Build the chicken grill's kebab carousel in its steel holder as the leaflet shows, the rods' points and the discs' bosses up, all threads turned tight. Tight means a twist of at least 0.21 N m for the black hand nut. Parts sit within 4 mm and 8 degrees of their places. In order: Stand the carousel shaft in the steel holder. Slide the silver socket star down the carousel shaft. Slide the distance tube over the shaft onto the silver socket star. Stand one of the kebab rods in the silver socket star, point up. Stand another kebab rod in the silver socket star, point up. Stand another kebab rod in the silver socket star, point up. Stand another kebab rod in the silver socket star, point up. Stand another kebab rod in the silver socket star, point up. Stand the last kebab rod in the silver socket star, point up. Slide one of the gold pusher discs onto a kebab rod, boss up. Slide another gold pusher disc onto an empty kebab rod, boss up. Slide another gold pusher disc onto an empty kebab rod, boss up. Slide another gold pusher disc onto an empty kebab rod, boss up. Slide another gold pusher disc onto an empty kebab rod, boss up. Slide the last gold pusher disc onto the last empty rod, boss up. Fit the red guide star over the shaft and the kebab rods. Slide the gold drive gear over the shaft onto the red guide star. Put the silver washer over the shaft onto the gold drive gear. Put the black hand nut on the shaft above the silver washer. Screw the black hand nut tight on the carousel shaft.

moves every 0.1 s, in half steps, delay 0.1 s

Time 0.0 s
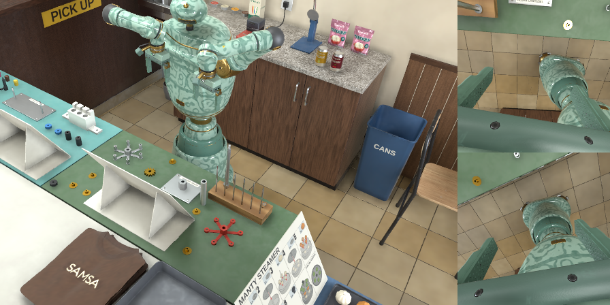C540 R440759692500600500426500568110e385710739 L495759640500600500426500568110e560697671

hold
B500502501
B501508502
L502500499 B503516504
R503500497 B505524506
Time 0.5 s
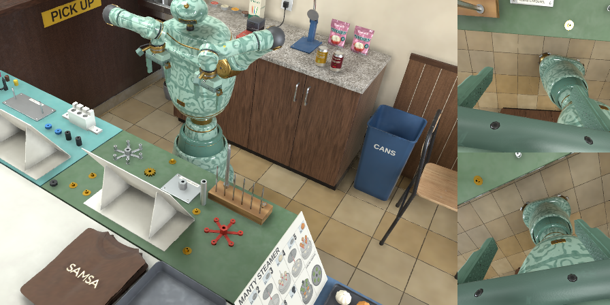C540 R441759691500600499426500567110e386710738 L497758638501600500426500567110e561697671

R503500497 B506532508
B507539510
B508545512
B508550513
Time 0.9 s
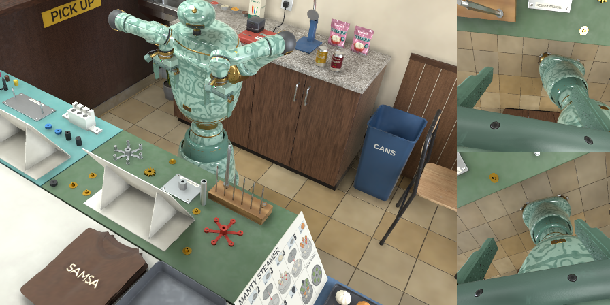C540 R450759680500600500425500566110e395711725 L507758628500600500425500566110e571697662

B509554514
B510558515
B510558516
B510559516
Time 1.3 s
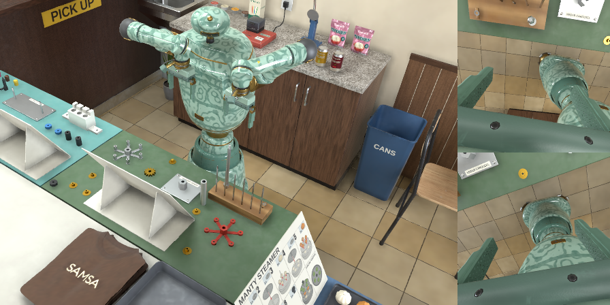C540 R471759657500600500422500562110e411710703 L530759609500600500422500562110e589697648

B510558515
B509557514
B509553514
B508549513
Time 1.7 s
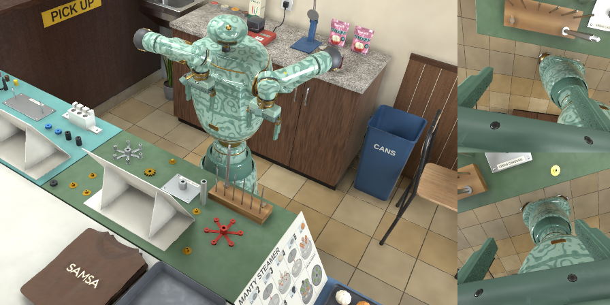C540 R491759638500600500419500558110e429710681 L553759592500600501419500559110e610697633

B507542511
B506536509
B505529508
B504522506
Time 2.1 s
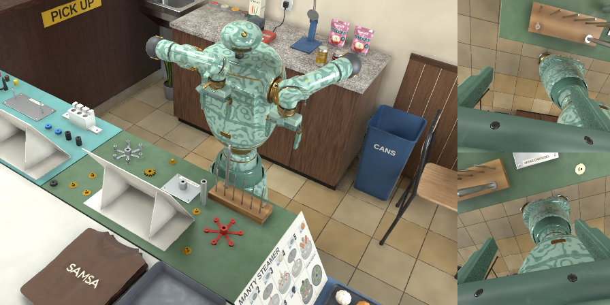C540 R506759624500600500417500556110e444710664 L569759580500600501417500556110e626697622

B503514504
hold
hold
hold
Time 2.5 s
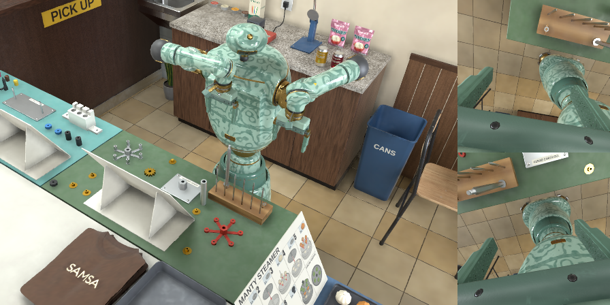C540 R510759620500600500417500555110e449710658 L574759577500600501417500555110e632697619

hold
hold
hold
hold
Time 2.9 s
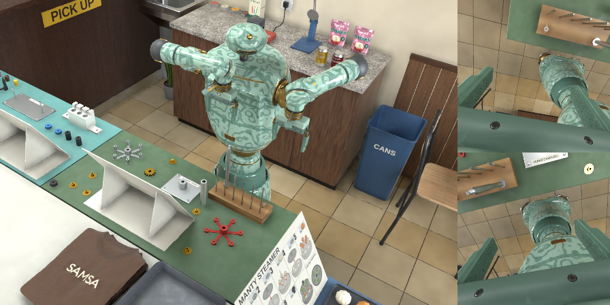C540 R510759620500600500417500555110e449710658 L573759577500600501417500555110e632697619

hold
R501500502501502498500
R502502501502506491500
R505504503504512484500e480512504
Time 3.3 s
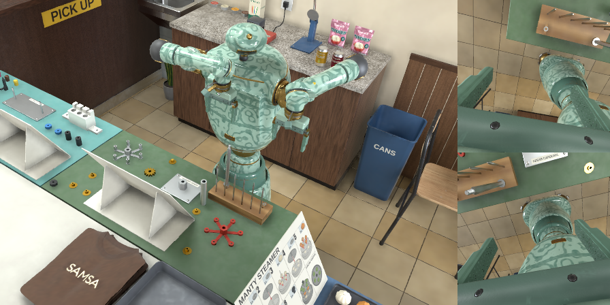C540 R510759621501600500417501556110e449711658 L573759577500600501417500555110e632697619

R506506505508520477500e471518507
R507506504511528467500e457528511
R512506505513536459500e446540514
R512502507519544453500e443546517
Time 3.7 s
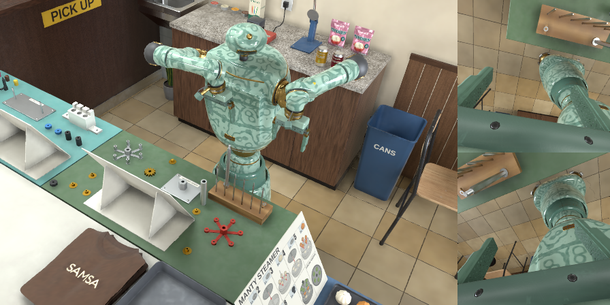C540 R512760621521598504429513569110e443715660 L573759577500600501417500555110e632697619

R514494504528552446500e436556523
R513486500534560440500e432564531
R507476494545570432500e428574540
R494468487554576428500e429578550
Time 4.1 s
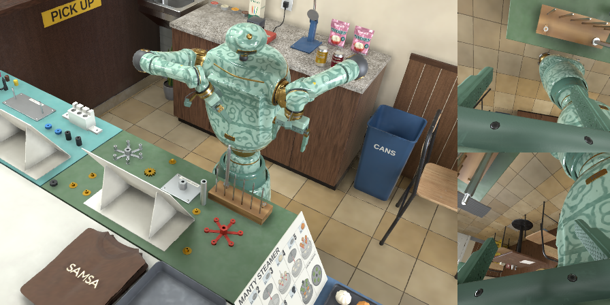C540 R514760622555583506462518591110e430726665 L573759577500600501417500555110e632697619

R478460475564580422500e431582562
R460458464576584419500e436586571
R436460452585584414500e443584582
R408472442594584409500
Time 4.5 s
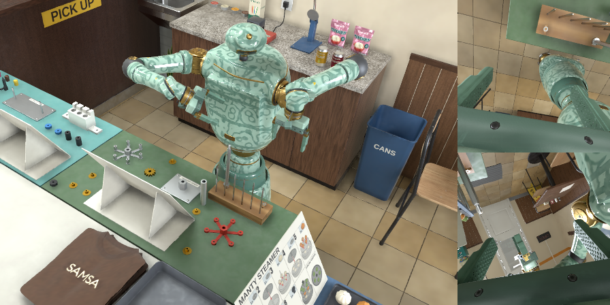C540 R509751616593535487525469592110e416742677 L573759577500600501417500555110e632697619

R379490438597584406500
R355516441601582403500
R335544449601580399500
R323574465599580397500
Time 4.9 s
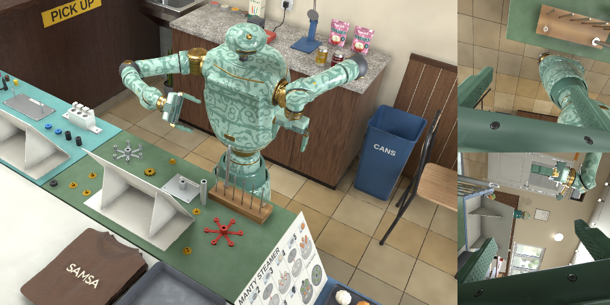C540 R482750603581497441516405528110e407758698 L573758577500600501417500555110e632697619

R315602488595580399500
R319624516588580403500
R332638544579580410500e509510606
R348646570572580414500e513498598
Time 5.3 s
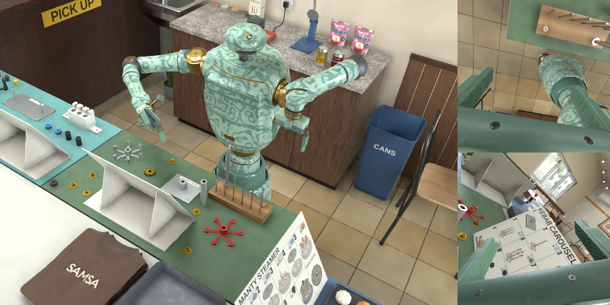C540 R444772603534506406444421475110e406764721 L573759577500600501417500555110e632697619

R369640591564578422500
R390632606559574432500
R411620614552568443500
R430602615545562453500
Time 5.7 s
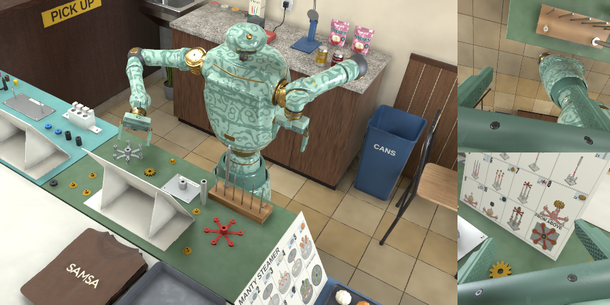C540 R418801622494541409404474494110e409762740 L573759577500600501417500555110e632697619

R448582605537556464500
R463564594531546472500
R475548576525536480500
R484532557519526486500
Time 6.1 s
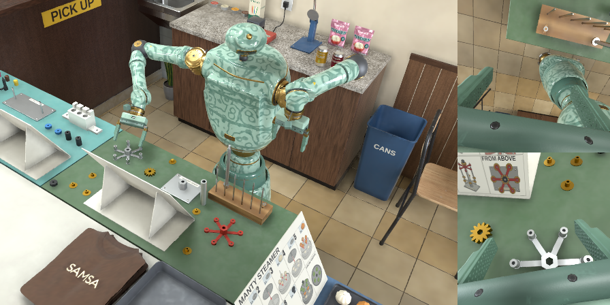C540 R408817643477565428404497528110e413757750 L573759577500600501417500555110e632697619

R493518531510514493500
R498506513
hold
R500500500500500500500
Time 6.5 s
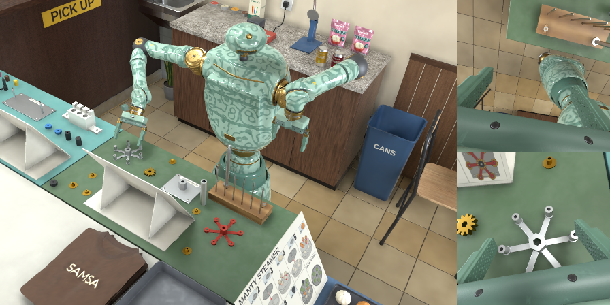C540 R406821649475571434407500536110e414756752 L573759577500600501417500555110e632697619

hold
hold
L502500499501498502500
L508500500501496504500
L514500498502492508500e524520503
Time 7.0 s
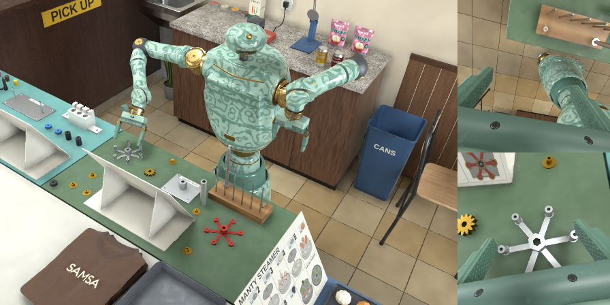C540 R406821649475571434407500536110e414756752 L573759577500600501416500555110e632697619

L520500496502486512500e534532502
L524504497504482513500e542544502
L524508497505480517500e548558500
L522514496508478521500e551572495
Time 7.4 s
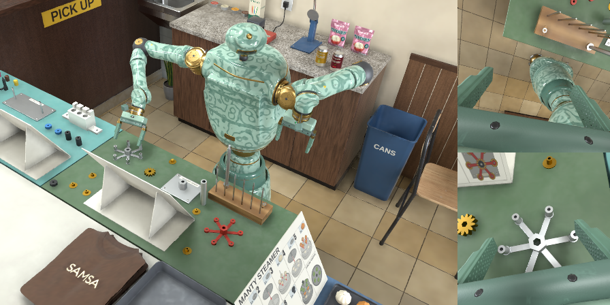C540 R406821649475571434407500536110e414756752 L578759577490599503411490545110e639703620

L515520495511478524500e547582490
L505526496514482525500e540592482
R500498500 L491530498516484525500e531602470
L475532499518488524500e517606459
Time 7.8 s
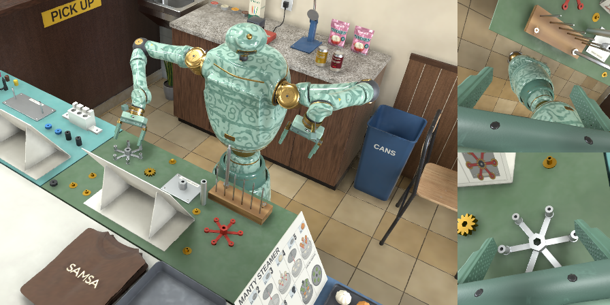C540 R406821649475571434407500536110e414756752 L580763576474596507409473532110e649721618

L458530500518496520500e498604444
L440526501517502516500e477598430
L424520504516506512500e458592423
L413512509512512507500e439574416
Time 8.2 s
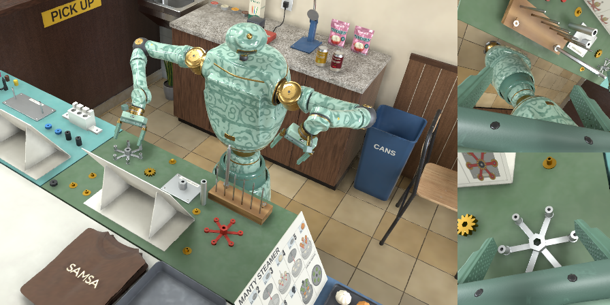C540 R406821649475571434407500536110e414755752 L571769576459590518413456523110e649743606

L402502515509516502500e422550413
L396492523501518496500e408522415
L398488528495520489500e401504421
L405480532489520484500e391484428
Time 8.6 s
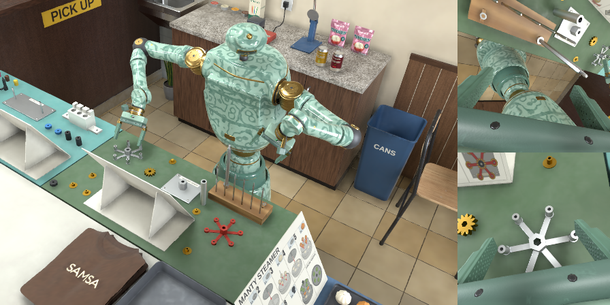C540 R406821649474571434407500536110e414756752 L549770580463588528416455531110e633754588

L414476534484518482500e391466441
L422474534479516479500e397450456
L433474533475512480500
L442474530471510481500
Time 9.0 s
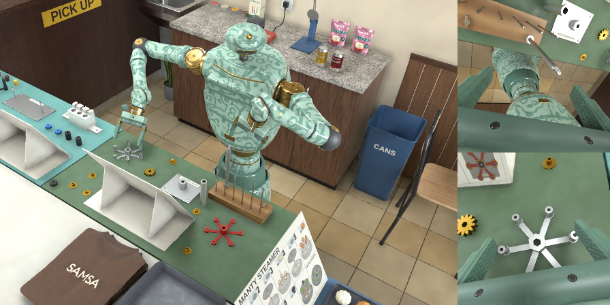C540 R406821649474571434407500536110e414756752 L533766586478595522416470545110e609747576

L455476524472508483500
L464478519473504487500
L471482515478502490500
L481486512481502491500
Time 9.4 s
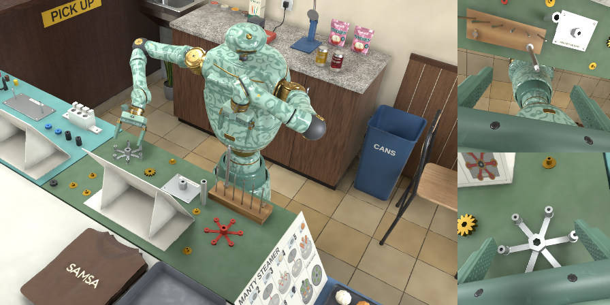C540 R406821649475571434407500536110e414756752 L523761591491600503416491554110e593735574

L488490508488502493500
L495494504493500498500
hold
hold
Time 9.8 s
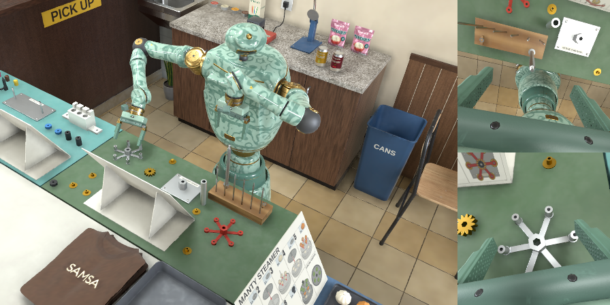C540 R406821649475571434407500536110e414756752 L520759593496600493416500555110e587729575

hold
hold
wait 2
R501508502500500500465e500502500 L502536501500500500474e507518496
R502518501500502500460 L502574499500500500460
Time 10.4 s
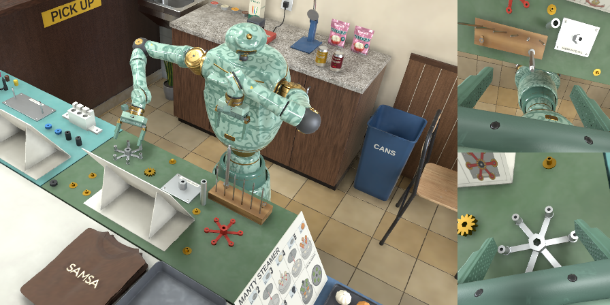C540 R406821649475571434407500536110e414756752 L520759593495600493416500555110e587729575

R502528499500502500460 L502594499500502500460
R502530499501500502476 L501592498498502501460
R501520502 L502592499498500501466
L502586501500500500491e503568495
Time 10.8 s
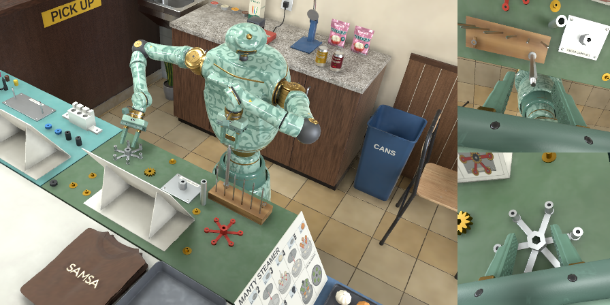C540 R406826649474571434407500537046e413758751 L520776592495600492417500555038e588740572

L502558501500500500500e501550498
L502528499
R500498500 L500508500
hold
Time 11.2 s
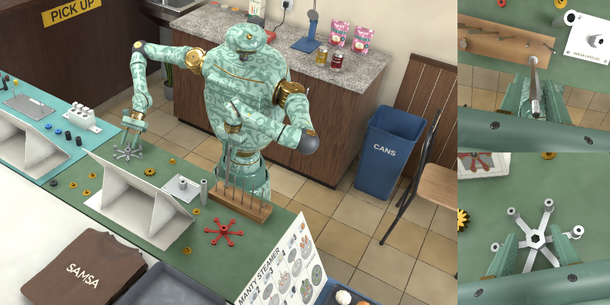C540 R406827649474571434407499537046e413758750 L520789592495600492417500555029e589750572

hold
L500500500500500500471
hold
hold
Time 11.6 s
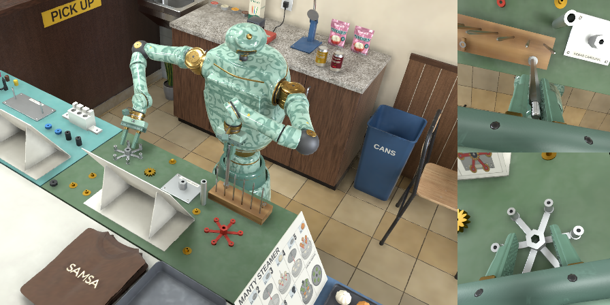C540 R406827649474571434407499537046e413758750 L520790592495600492417500555012e589750572

hold
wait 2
L501464502
L494430502
L462422505
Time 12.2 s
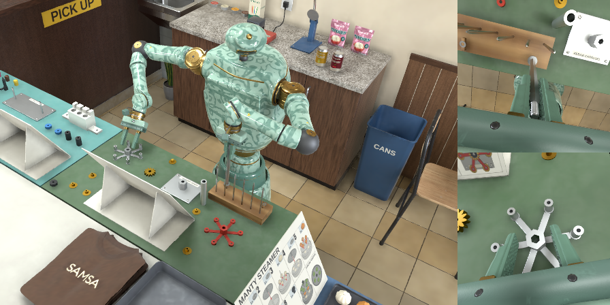C540 R406827649474571434407499537046e413758750 L520787592495600492417500555012e589748572

L425436508e422456504
L400462507
L389484506
L388500508501500502500
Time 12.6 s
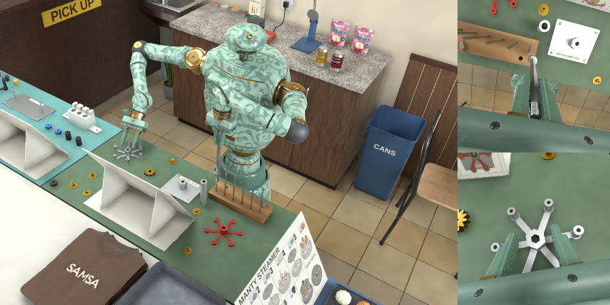C540 R406827649474571434407499537046e413758750 L510775593496600492417501555012e575738573

L386506511e393514528
L387510513e394520536
L393512513
L436506509
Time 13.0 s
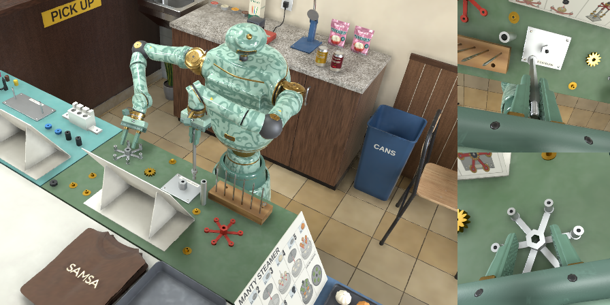C540 R406827649474571434407499537046e413758750 L482776596496600493417500555012e552740579

L478502504
hold
hold
L500516500
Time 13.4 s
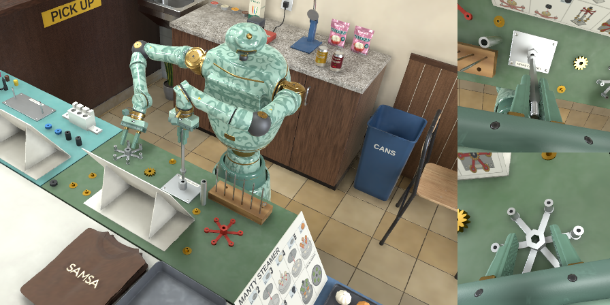C540 R406827649474571434407499537046e413758750 L474777597495600493417500555012e544741583

L498530499500502500500
L499522498
L502506499
hold
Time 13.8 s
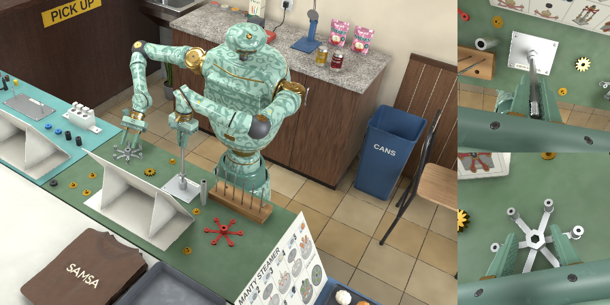C540 R406827649474571434407499537046e413758750 L473781597495600493417500556012e544744583

hold
L500518500
L502538499500498500500
L502540499
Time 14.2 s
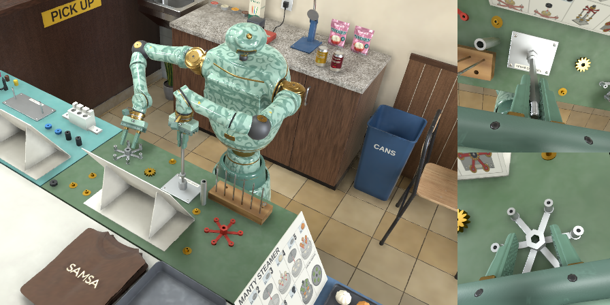C540 R406827649474571434407499537046e413758750 L473783597495600493417500556012e544745583

L502524501e499524498
L501510502
hold
hold
